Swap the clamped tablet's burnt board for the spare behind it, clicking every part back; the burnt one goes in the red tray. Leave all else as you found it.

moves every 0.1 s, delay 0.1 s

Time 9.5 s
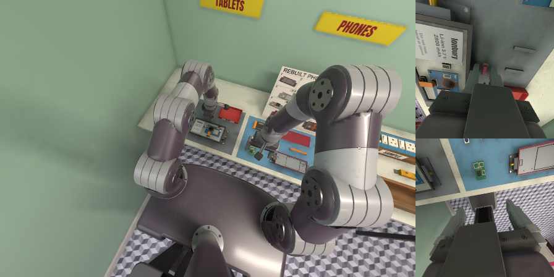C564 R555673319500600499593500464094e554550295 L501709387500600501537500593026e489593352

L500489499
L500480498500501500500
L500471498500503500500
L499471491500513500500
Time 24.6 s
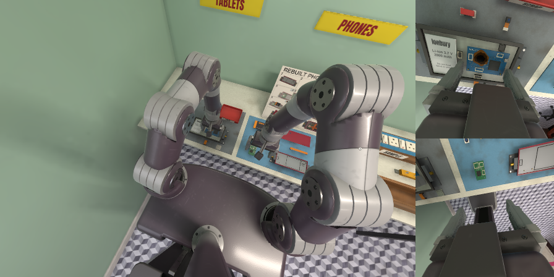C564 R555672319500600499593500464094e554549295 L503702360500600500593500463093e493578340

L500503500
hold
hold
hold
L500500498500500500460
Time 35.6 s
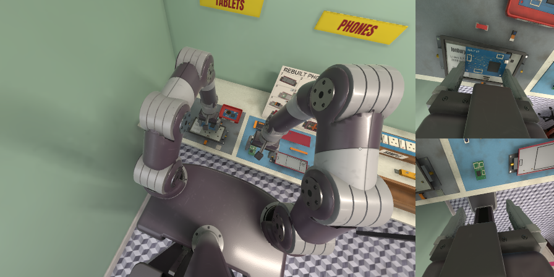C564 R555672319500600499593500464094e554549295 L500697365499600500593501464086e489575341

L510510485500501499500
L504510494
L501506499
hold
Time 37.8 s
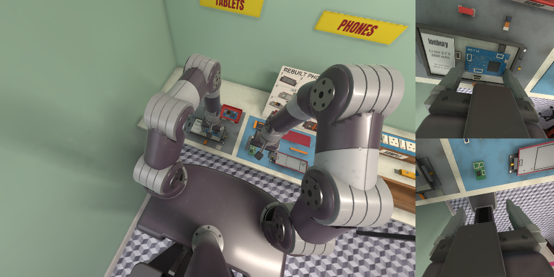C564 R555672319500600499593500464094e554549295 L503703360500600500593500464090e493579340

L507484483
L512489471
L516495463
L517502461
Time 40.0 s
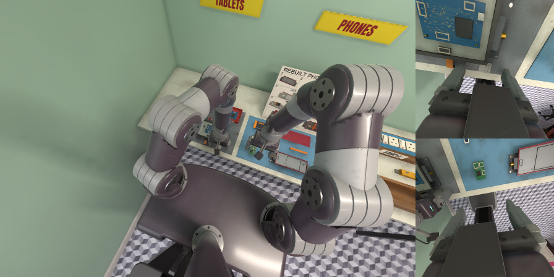C564 R555672319500600499593500464094e554549295 L511708340500600500593500464067e505581331

Re500500503 L500505500500500500484e498507498
L500502499
hold
L500500499
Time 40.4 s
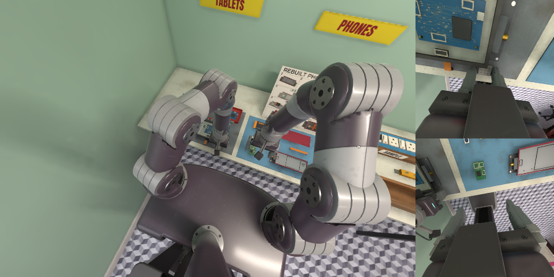C564 R555672319500600499593500464094e554549295 L512710340500600500593500464036e504584330

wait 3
L499499499500500500464
hold
hold
L500499500
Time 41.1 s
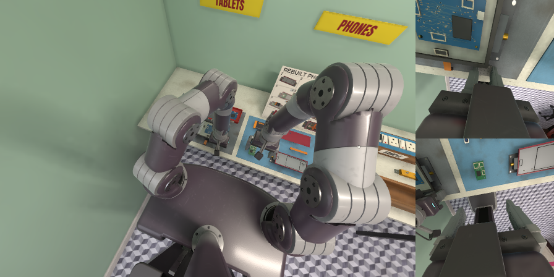C564 R555672319500600499593500464094e554549295 L512710340500600500593500464027e504584330

hold
hold
hold
L500494499
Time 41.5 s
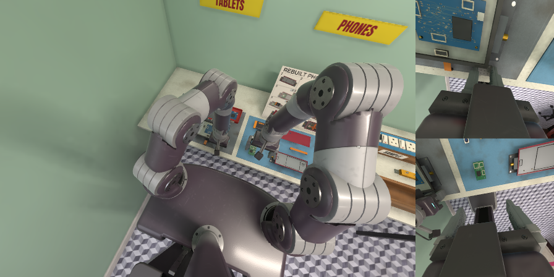C564 R555672319500600499593500464094e554549295 L512710340500600500593500464027e504584330

L500487499
L500478499
L499473501
L497475514
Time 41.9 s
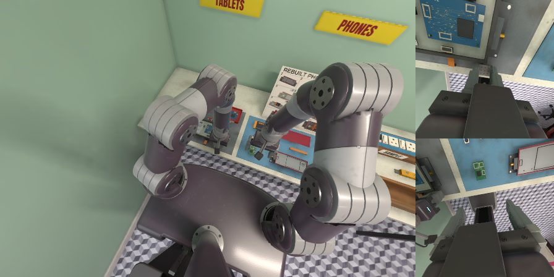C564 R555672319500600499593500464094e554549295 L512704340500600500593500464027e503579329

L494481528
L493490538
L493498539
L494504533
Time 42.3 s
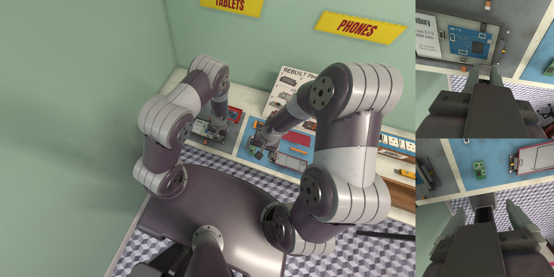C564 R555672319500600499593500464094e554549296 L510697352500600499593500464027e498574332

L495507524
L497508514
L499508505
L500505500501500500500
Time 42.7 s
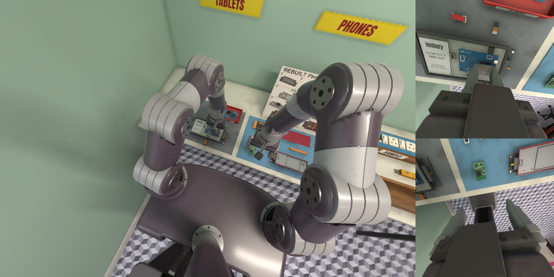C564 R555672319500600499593500464094e554549295 L508701361500600499593500464027e495578337

hold
hold
hold
L500502499
L500504499
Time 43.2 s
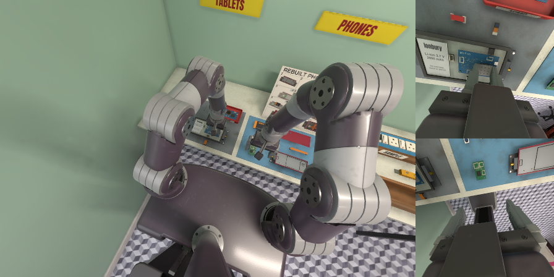C564 R555672319500600499593500464094e554549295 L508702361500600500593500464027e495579337

L500504499
L500502499
L500501500
hold
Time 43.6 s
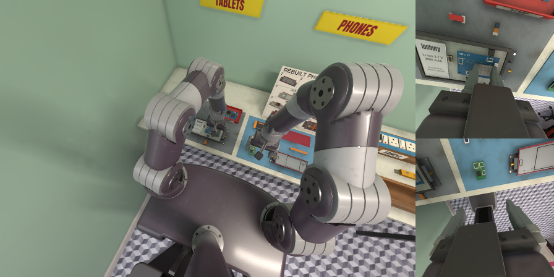C564 R555672319500600499593500464094e554549295 L508703361500600500593500464027e496581338

hold
hold
L500501499500500499510
L500501499500500499508
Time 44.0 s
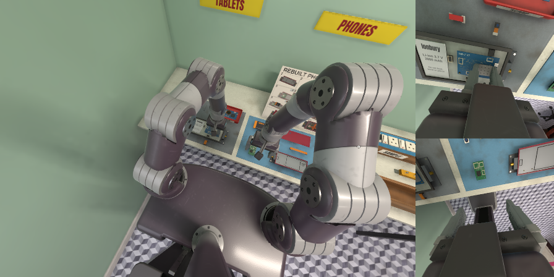C564 R555672319500600499593500464094e554549296 L508703361499600500593500464029e496581338

L499501499
hold
L500499499
L500495499
L500493499
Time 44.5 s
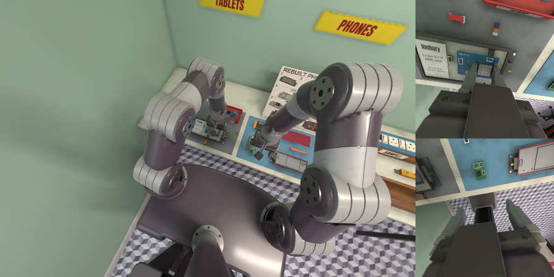C564 R555672319500600499593500464094e554549296 L508703361500600500593500463035e495581338

hold
hold
hold
hold
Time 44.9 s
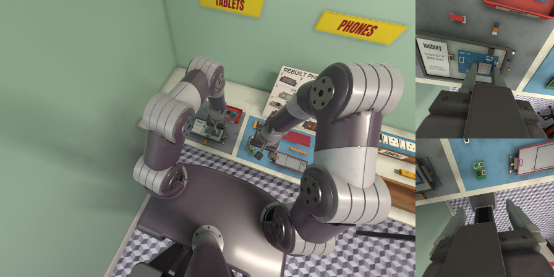C564 R555672319500600499593500464094e554549295 L508701361500600500593500464035e495579337

L499499500500500500477
hold
L500499499
hold
L500502499
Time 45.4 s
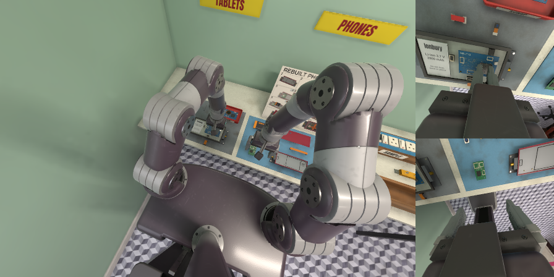C564 R555672319500600499593500464094e554549295 L508701361500600500593500464012e495579338

L500506499
L500509499
L500511499
L500513499
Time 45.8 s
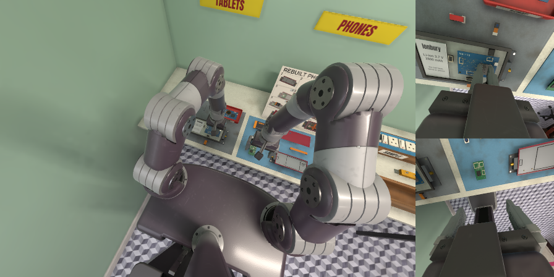C564 R555672319500600499593500464094e554549296 L508703361500600500593500464012e496581338

L500513499500500500500
L500510499
L500504499
L499501499
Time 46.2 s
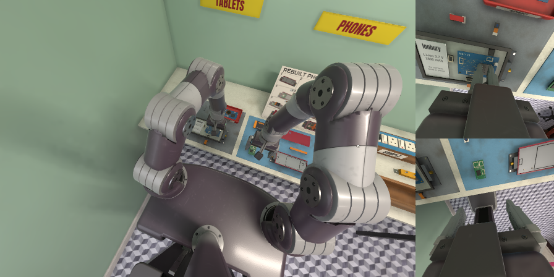C564 R555672320500600500593500464094e554549297 L509703362500600500593500464012e496581339

hold
L500501499
hold
hold
